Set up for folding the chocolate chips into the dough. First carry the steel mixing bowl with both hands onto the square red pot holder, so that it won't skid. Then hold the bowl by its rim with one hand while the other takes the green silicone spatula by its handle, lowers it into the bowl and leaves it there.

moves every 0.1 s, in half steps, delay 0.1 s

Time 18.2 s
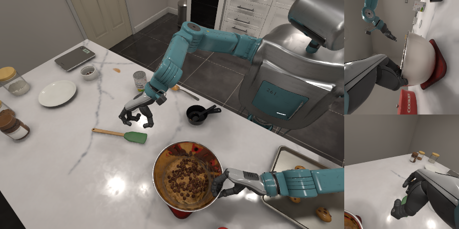C554 R463632333494591459401501515025t517519607i516575609m507543574e514599418 L530650281437569465574541447000t516460624i521450625m508447625e647630294

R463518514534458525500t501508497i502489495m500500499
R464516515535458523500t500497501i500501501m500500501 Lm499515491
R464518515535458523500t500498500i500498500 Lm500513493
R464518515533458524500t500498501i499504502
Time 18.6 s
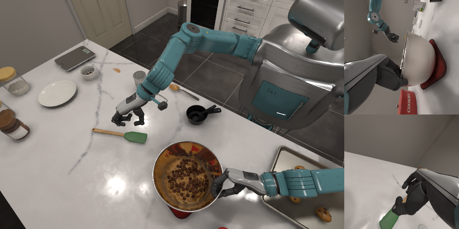C554 R455636337487597480403483483015t517525605i517567606m507543573e514600418 L530650281437569465574541447000t516460624i521450625m505447625e647630294

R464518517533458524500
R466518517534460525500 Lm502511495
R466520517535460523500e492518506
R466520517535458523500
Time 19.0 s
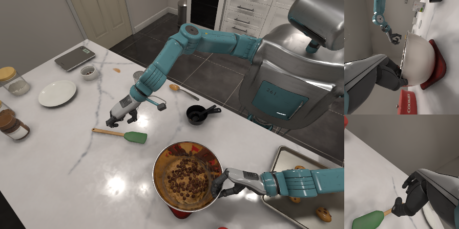C554 R447639341473596498417476450019t517523606i517571608m507543574e513602419 L530650281437569465574541447000t515460624i521450625m502446625e647630294

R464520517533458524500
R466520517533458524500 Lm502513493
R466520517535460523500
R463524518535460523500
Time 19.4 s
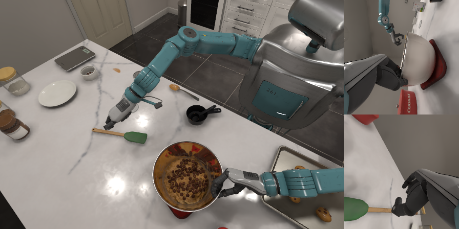C554 R439643345455589511441479422019t517523606i517571608m507543574e512606421 L530650281437569465574541447000t516460624i521450625m503446625e647630294

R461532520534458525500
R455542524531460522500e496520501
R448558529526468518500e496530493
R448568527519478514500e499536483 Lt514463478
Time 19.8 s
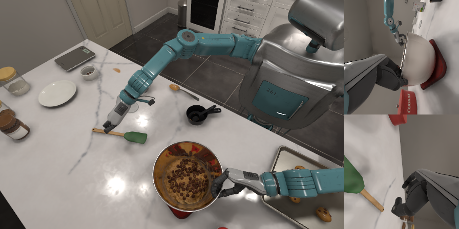C554 R430650349437576515469494405019t517523606i517571608m507543574e511610421 L530650281437569465574541447000t516460624i521450625m503446625e647630294

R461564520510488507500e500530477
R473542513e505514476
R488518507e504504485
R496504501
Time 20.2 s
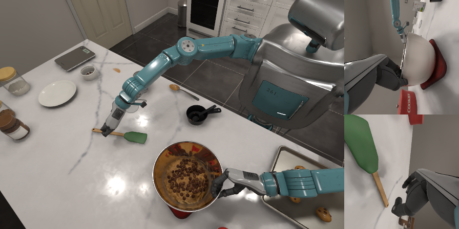C554 R421661354431571515480500402019t517523606i517571608m507543574e511615417 L530650281437569465574541447000t515460624i521450625m503446625e648630294

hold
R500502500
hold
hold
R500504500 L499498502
